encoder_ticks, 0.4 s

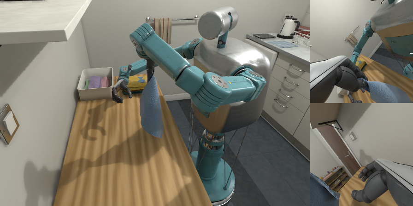R joints 67 41 -65 83 136 -39 6, 550 -58 224, -37 89 -28, 92 38 0, 37, tips 15 22 124, 21 73 125, 4 75 125. L joints 115 31 -75 84 133 -85 -44, 441 67 413, -3 -8 -100, 30 95 -8, 0, tips 12 -41 124, 21 -48 125, 4 -48 126. Torso joints 279. Base. Camera 613 806 772, -21 -80 -56, -97 25 0
2807,2516,1307,2990,3600,1599,2114,37,15,22,124,21,73,125,4,75,125,3353,2406,1192,3007,3566,1080,1542,0,12,-41,124,21,-48,125,4,-48,126,279,0,0,2048

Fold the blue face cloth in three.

2852,2649,1175,3239,3469,1881,2326,42,15,19,124,21,75,125,4,74,125,3353,2406,1192,3007,3566,1079,1541,0,21,-80,101,18,-22,109,6,-33,117,279,0,0,2048
